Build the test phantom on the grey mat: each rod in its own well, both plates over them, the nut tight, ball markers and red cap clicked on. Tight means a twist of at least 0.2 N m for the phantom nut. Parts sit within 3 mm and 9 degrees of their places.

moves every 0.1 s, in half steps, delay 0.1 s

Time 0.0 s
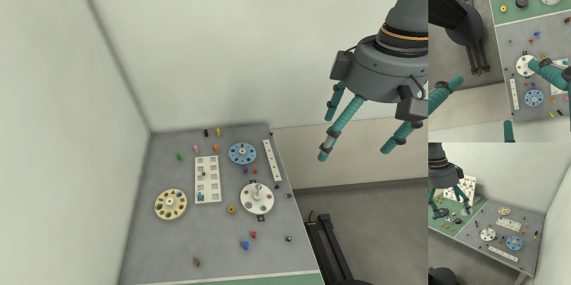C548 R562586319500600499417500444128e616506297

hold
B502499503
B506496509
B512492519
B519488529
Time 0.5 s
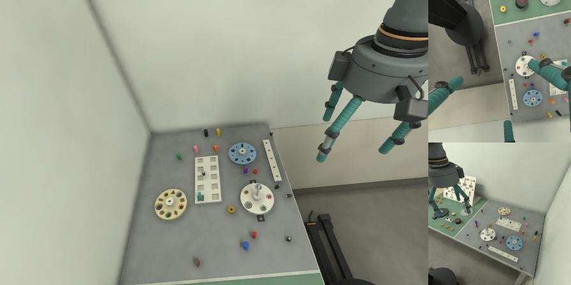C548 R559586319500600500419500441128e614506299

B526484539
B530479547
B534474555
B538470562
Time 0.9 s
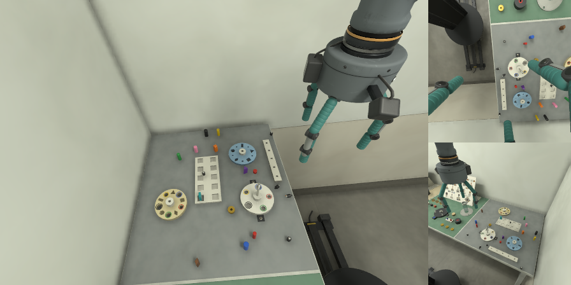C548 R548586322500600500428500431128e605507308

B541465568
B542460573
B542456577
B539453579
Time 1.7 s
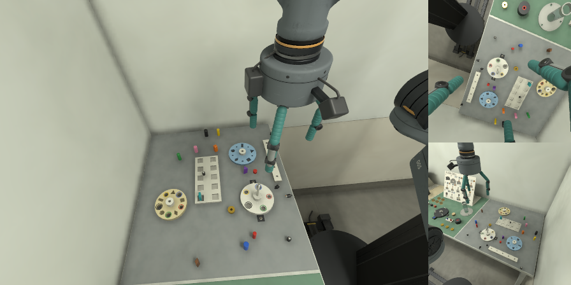C548 R526586320501600500466500406128e583507333

B520450577
B516454572
B513458566
B508463559
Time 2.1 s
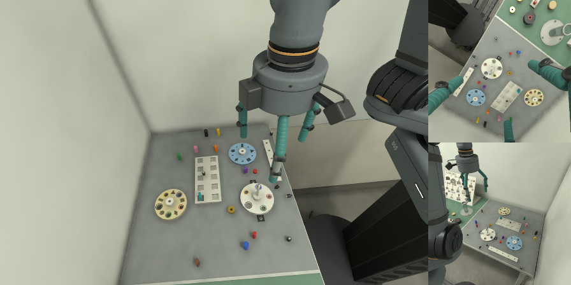C548 R524586315501600500487500401128e577507340

B505468552
B504473545
B502478537
B501484527
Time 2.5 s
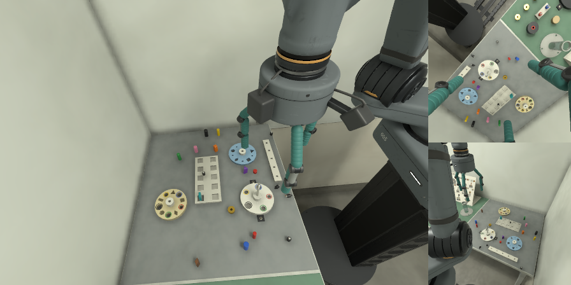C548 R527586311501600500501500400128e575507343

B501491517
hold
hold
hold
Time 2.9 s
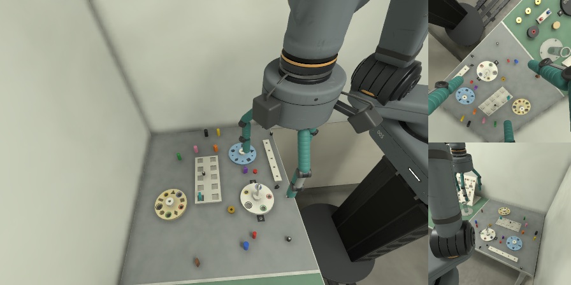C548 R527586309501600500504500400128e575507343

hold
hold
R500502500
R499512498e500512500
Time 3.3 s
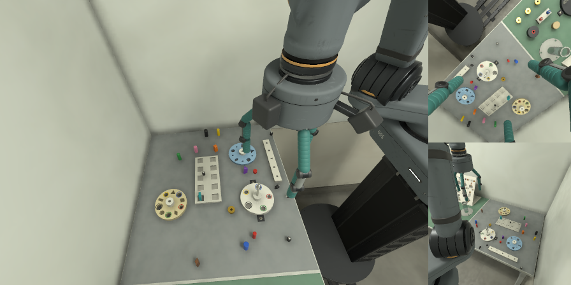C548 R527587309500600500504500400128e575507343

R500524500e500526500
R500536500e500538500
R500548500e500542500
R500554500e500544500
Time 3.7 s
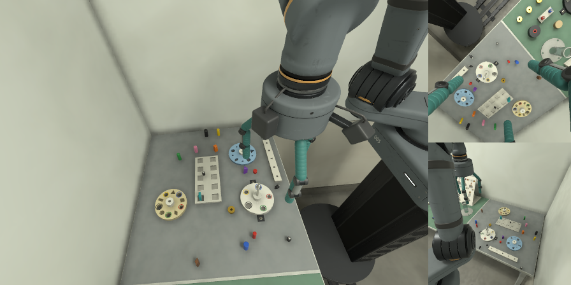C548 R527594309501600500504500400128e575514343

R500552500e500544500
R500544500e500544500
R500542500e500544500
R500540500e501544502
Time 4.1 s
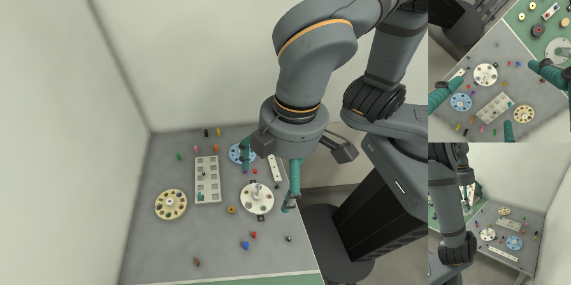C548 R527605309501600500504500400128e575523343

R500542500e500542500
R500542500e500542500
R500542500e500542500
R500542500e500542500
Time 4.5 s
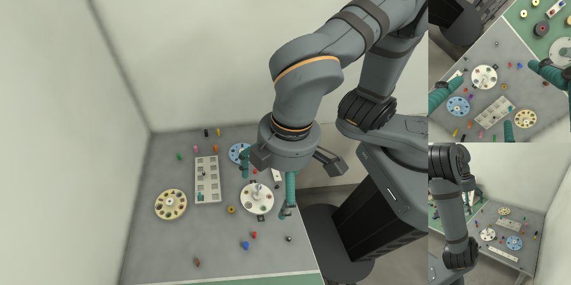C548 R527614309501600500504500400128e575532343

R500542500e500542500
R500538500e500542500
R500530500e502540501
R500516500e502528499
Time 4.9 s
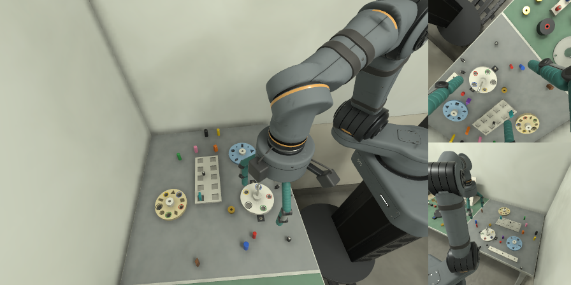C548 R527622309501600500504500400128e575541343

hold
hold
hold
hold
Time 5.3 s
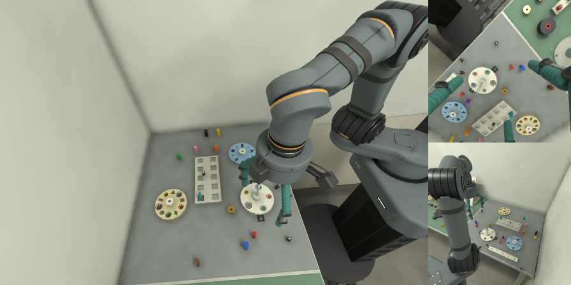C548 R527622309501600500504500400128e575543343

hold
R496504495500500500460
R488510489500500500460
R482536482500500500460
R479564479500500500460
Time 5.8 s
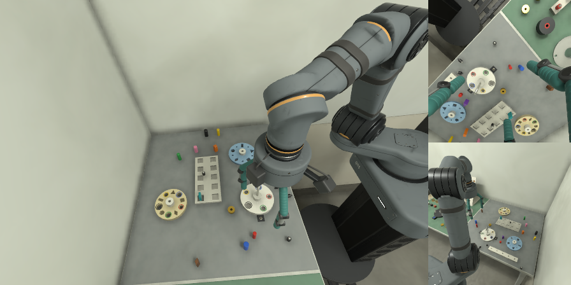C548 R525625307501600500504500400117e572544341

R480584481500500500460
R482592482501500502460
R485596484499500502460
R485596486499500502460
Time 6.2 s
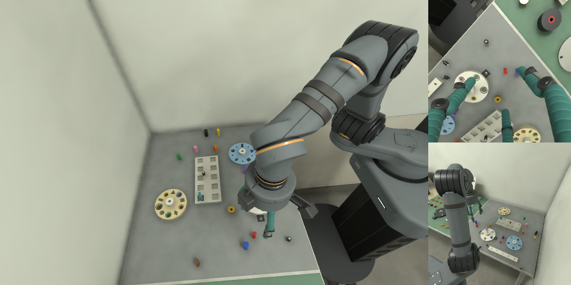C548 R521645303501600501504501400081e565549335

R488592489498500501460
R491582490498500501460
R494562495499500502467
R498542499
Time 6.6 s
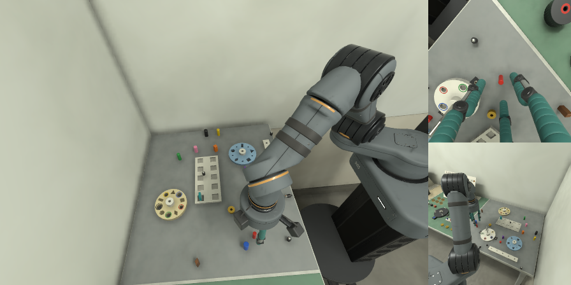C548 R519662301501600501503501400045e558555330

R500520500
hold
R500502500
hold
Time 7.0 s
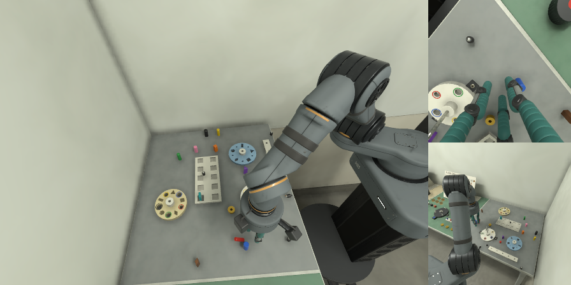C548 R519665301500600500504500400030e557556329

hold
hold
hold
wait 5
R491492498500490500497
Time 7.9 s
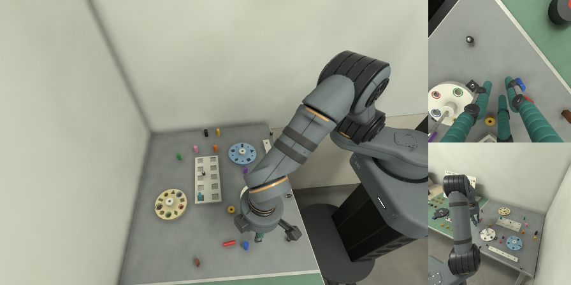C548 R519665301500600500503500400030e557556330

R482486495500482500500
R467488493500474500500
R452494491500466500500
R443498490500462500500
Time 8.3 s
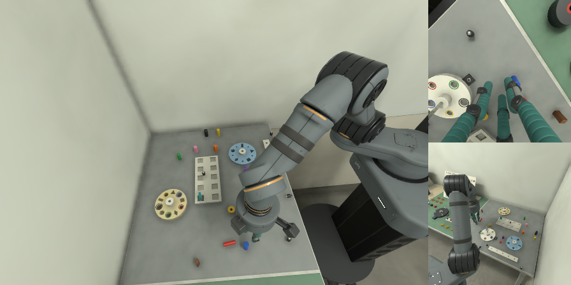C548 R514662300500600500519500402027e554558328

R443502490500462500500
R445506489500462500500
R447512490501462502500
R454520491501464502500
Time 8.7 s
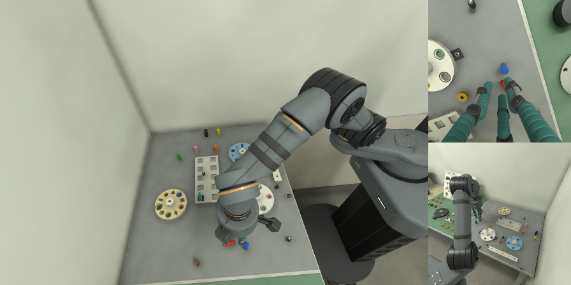C548 R502663297501600500546499411027e546564325

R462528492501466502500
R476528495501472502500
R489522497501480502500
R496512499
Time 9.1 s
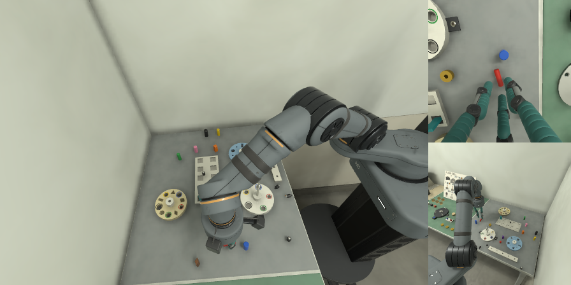C548 R495669296501600500565500424027e541570322

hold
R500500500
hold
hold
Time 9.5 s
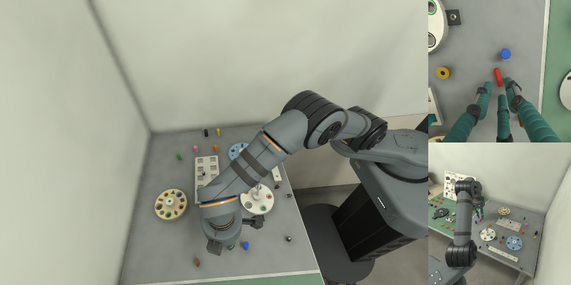C548 R495669296500600500566500425027e541570322

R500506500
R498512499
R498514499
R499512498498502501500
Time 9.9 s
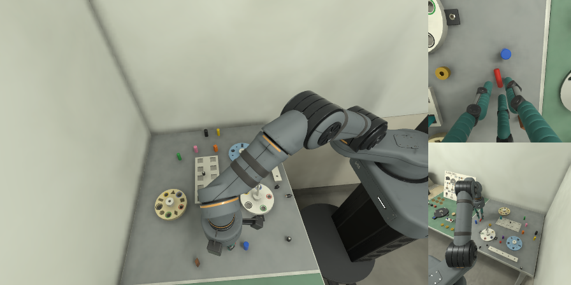C548 R494671296500600500566500425027e540571321

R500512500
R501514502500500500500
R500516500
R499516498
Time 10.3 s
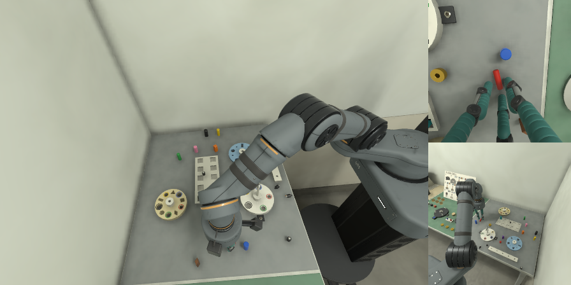C548 R495674296500600500566500425027e540573321

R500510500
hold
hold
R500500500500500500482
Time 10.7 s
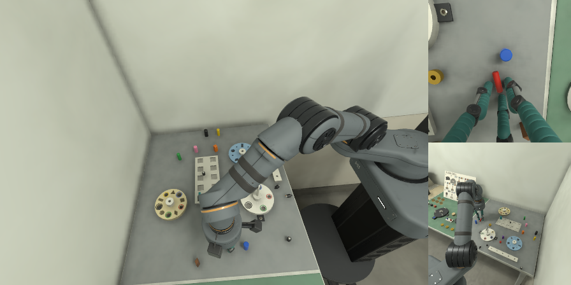C548 R494676296500600500566500425027e539573321

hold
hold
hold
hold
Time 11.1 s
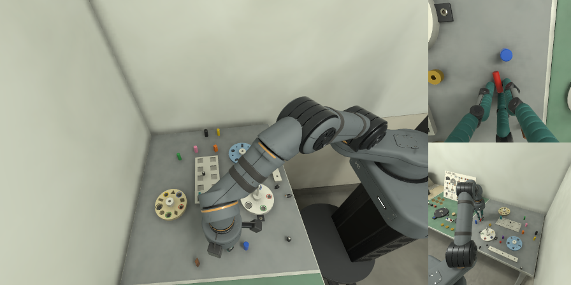C548 R494676296500600500566500425016e539573321

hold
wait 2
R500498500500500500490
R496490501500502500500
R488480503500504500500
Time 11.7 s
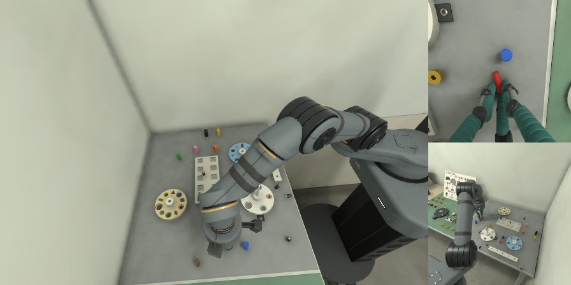C548 R494675296500600500566500425014e539573321

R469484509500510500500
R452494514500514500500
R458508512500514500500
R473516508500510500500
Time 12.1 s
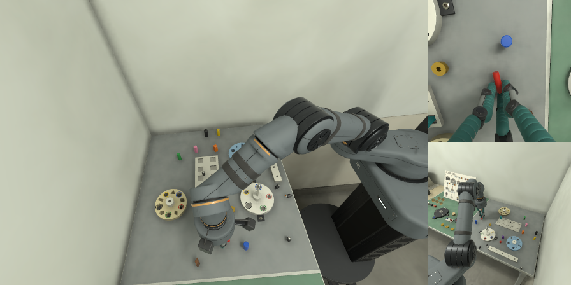C548 R487673298500600500560499420014e535576322

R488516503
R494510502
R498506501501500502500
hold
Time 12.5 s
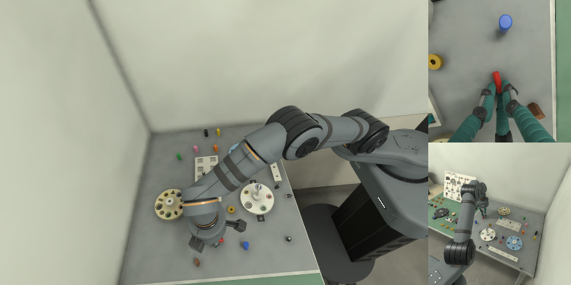C548 R485676298500600500557500418014e534578321

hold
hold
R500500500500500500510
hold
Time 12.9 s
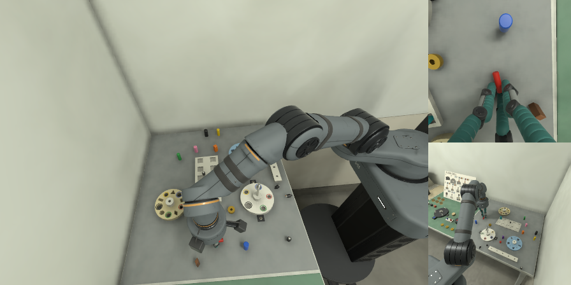C548 R485676298500600500557500418014e534578321

hold
hold
R500498500
R500488500499500502500
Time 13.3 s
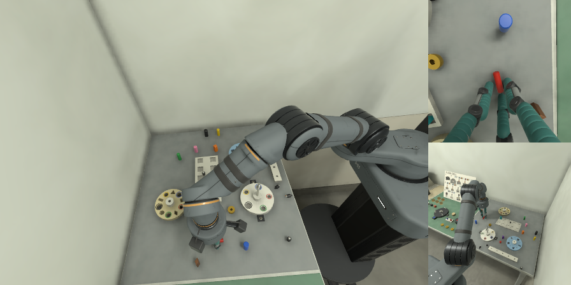C548 R485676298500600500557500418024e534578321

R500476500500500506503
R498472501499500517500e532468518
R498476501498500528500e549458525
R502478501498500536500e562454526
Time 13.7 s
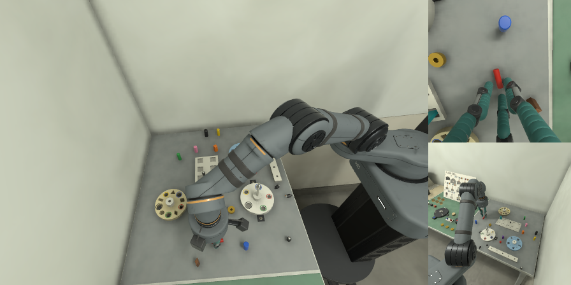C548 R484671298491600499557505418027e540572325

R508478500497500538500
R513482500497500538500
R517486501497500538500
R518492499496500537500
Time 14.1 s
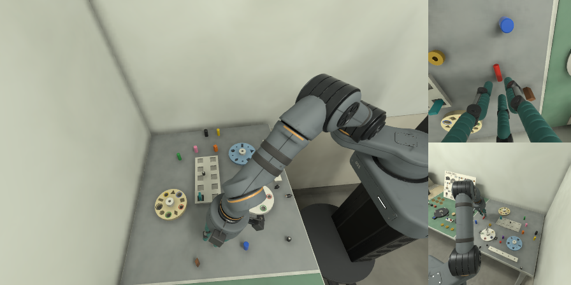C548 R486667299463593498553519418027e554564330

R520498498496500535500
R520502498496500535500
R518504497496500537500e574548512
R513504496496500530500e559548504
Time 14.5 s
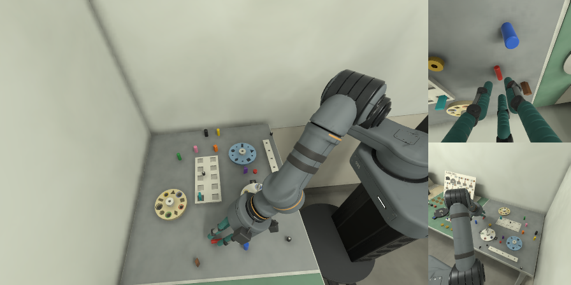C548 R490667300439579495547531417027e569571334

R507506494497500520500
R499504498499500511500
hold
hold
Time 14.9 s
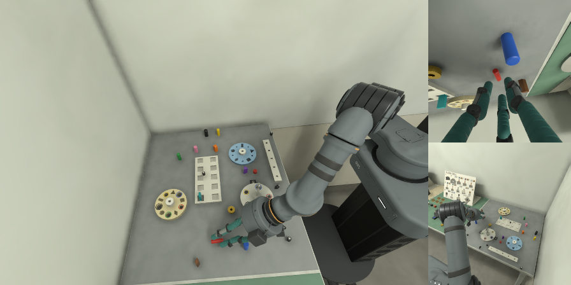C548 R491668299429571495542536416027e575577334

hold
R498506501
R494510502
R494512502
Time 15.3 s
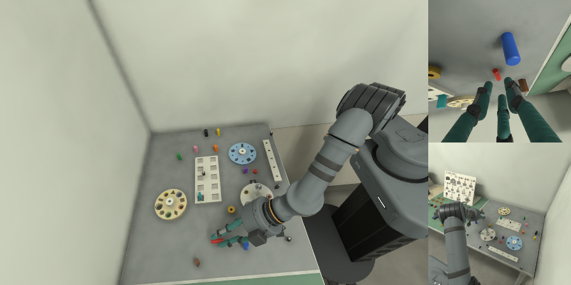C548 R491669299429571494542535417027e574578334

R498512501
R500512500
R500514500
R500516500
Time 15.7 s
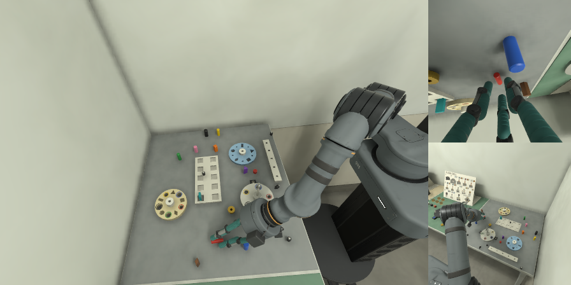C548 R490671299429571494542535416027e574580333

R500516500500500500490
R502512499
R500508500
hold
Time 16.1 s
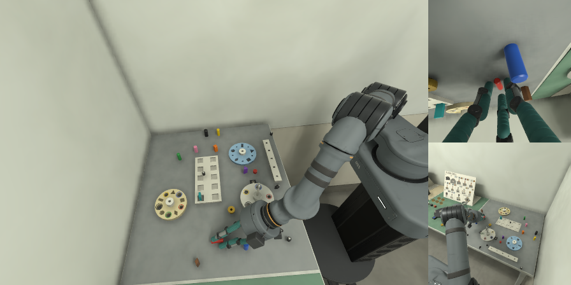C548 R490674299429570494542535416019e574582333

R499504502500500500492
hold
hold
hold
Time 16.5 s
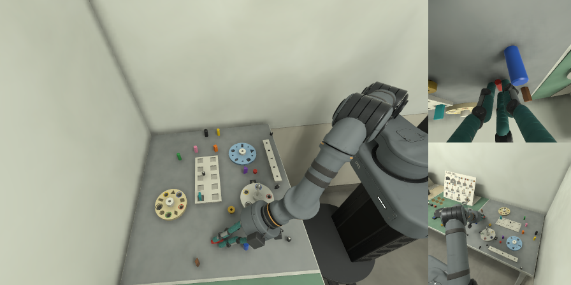C548 R490674299429570494542535416015e574582333

R498502501501500498500
R499494502506496498500
R499488502512494497500
R500486500521490494500
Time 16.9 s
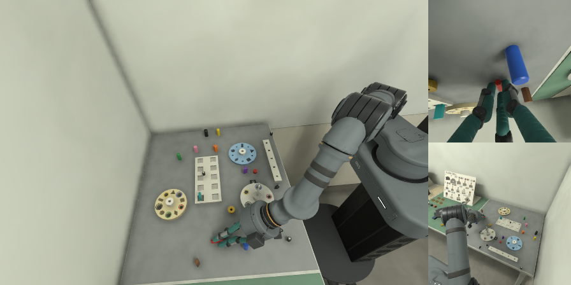C548 R490674299430571495544537418015e573580333

R502488501529486492500
R502490501533484490500
R503490503533484490500
R504492505534482488500
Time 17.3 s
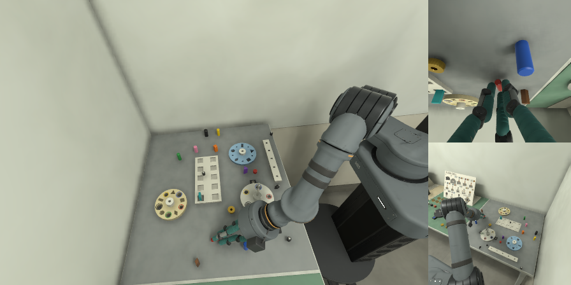C548 R491671300435576502555550433015e568573328

R504494507533482486500
R504494507532484487500
R506492507530484487500
R507494508532482487500
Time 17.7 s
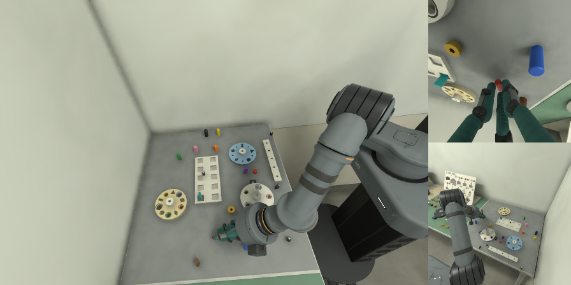C548 R492669301441580513567557454015e563568323

R507496510532480487500
R507496508529480485500
R507496508528482483500
R507498510530482483500
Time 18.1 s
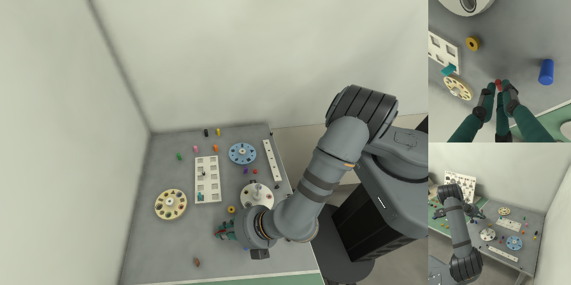C548 R493668303447582522579557477015e559566318

R507500510530480483500
R509500510528480483500
R509498510526482482500
R507498510526482482500
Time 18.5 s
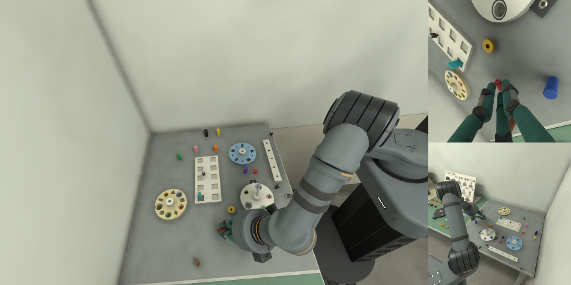C548 R495668305454583533587548501015e557566312

R507500508527480480500
R509500508527480480500
R509500510525482478500
R507500510525482478500
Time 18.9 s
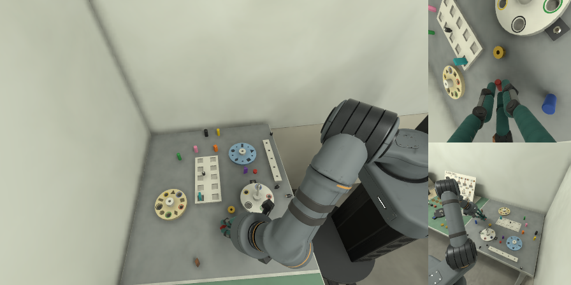C548 R497668307461582543592532522015e554567307

R507500510525482478500
R507502510525480478500
R507502510522482477500
R507502510522482475500
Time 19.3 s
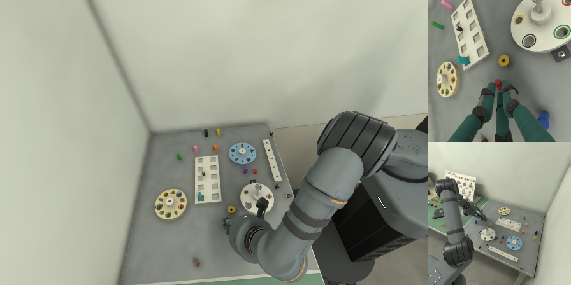C548 R499668310468579552591511539015e551569302

R509502510522482475500
R509504508522482475500
R506504507522482475500
R504506507520484475500
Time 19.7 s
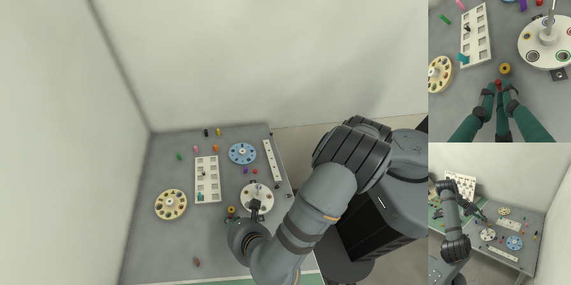C548 R500669311476576561585487551015e548573297

R504508505518484476500
R503506503515488481500
R502504501511492486500
hold
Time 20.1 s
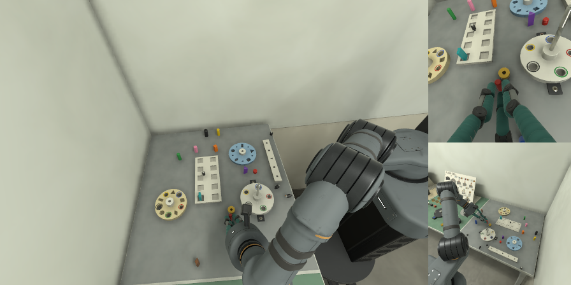C548 R501670312481571568576467556015e545577292

hold
R500500500
hold
hold
